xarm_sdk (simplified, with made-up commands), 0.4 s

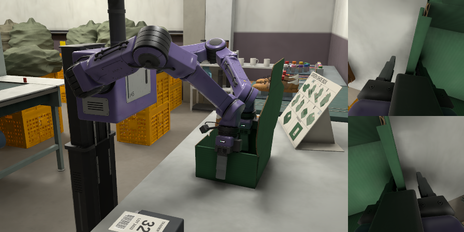R 494 -140 40, -1 -22 -97, -7 -97 23, 56. L 518 158 40, 2 22 -97, -7 -97 -22, 56. Base. Camera 700 -1085 508, -36 89 -28, 93 37 -1
right.set_servo_cartesian([494.2, -139.8, 40.0, 167.0, 0.0, -3.9])
right.set_gripper_position(506)
left.set_servo_cartesian([517.9, 158.2, 40.0, -167.1, -0.4, -4.0])
left.set_gripper_position(506)
base.move(0.0, 0.0, 0.0)

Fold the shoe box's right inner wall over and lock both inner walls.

right.set_servo_cartesian([494.9, -140.7, 76.4, 165.9, 0.1, -3.9])
left.set_servo_cartesian([518.5, 159.1, 74.2, -166.0, -0.3, -3.8])
